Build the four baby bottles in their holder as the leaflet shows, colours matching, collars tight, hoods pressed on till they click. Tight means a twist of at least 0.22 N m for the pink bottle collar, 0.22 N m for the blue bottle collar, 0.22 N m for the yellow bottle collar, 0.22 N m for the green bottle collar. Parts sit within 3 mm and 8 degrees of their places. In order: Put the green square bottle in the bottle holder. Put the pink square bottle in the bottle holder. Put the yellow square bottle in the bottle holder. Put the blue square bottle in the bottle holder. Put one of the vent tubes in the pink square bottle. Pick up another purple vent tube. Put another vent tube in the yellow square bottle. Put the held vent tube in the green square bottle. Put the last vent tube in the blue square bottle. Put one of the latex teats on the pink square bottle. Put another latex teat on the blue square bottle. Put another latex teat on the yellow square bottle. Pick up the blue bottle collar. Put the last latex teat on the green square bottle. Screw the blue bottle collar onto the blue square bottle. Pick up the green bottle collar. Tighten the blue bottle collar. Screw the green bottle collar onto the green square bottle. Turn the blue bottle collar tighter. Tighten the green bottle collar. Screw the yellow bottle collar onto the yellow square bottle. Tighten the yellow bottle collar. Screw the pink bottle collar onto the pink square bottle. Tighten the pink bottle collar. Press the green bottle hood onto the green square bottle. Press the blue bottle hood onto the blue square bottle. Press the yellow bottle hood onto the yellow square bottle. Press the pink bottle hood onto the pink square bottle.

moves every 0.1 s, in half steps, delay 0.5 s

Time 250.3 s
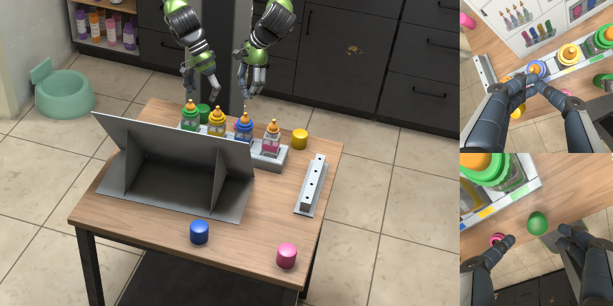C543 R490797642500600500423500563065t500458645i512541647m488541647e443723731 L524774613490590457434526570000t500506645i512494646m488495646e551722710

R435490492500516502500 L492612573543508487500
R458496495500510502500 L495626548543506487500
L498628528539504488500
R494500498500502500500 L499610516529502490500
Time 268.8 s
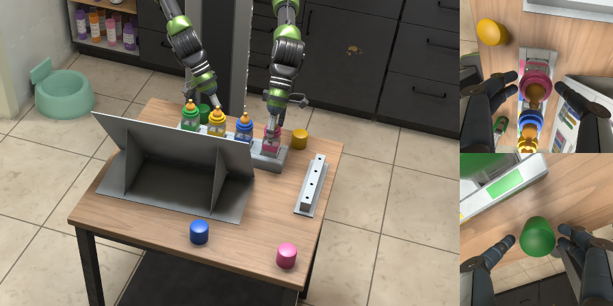C543 R491817643500600500422500563065t500458645i512541647m488541647e446723726 L543794596500600502472502404057t500537646i512464647m488464647e552720697

L498498500500512500500t500495500i500506500m500505500
L498498502500534500500t500494500i500506500m500505500
L500500504500560500500t500499500i500506500m500501500
L500500504500594500500t500495499i500504499m500504499
L498500504500620500500t500485496i500511497m500511498
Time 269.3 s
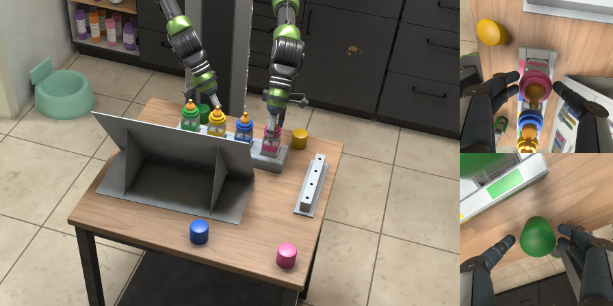C543 R491817643500600500422500563065t500458645i512541647m488541647e446723726 L543794596501600502471502404049t500533646i512467647m488467647e551720697

L498500502500636500500t500476491i500517494m500518495
L498500502500642502500t500474490i500519494m500520494
L498498502502644502500t500474491i500520494
L498498504502644502500t500476492m500521494
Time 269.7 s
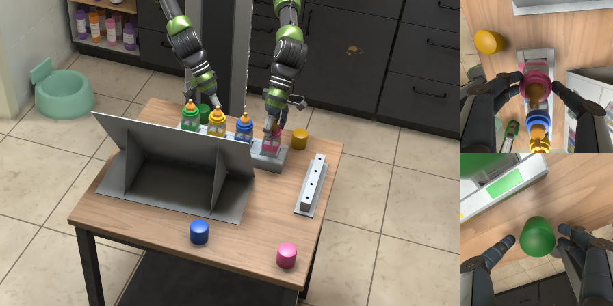C543 R491817643500600500422500563065t500458645i512541647m488541647e446723726 L543794596502600502449503414045t500531646i512471647m488469647e552719695

L500498504502644500500
L500498506502644500500
L500498506502644500500
L502498506502644498500
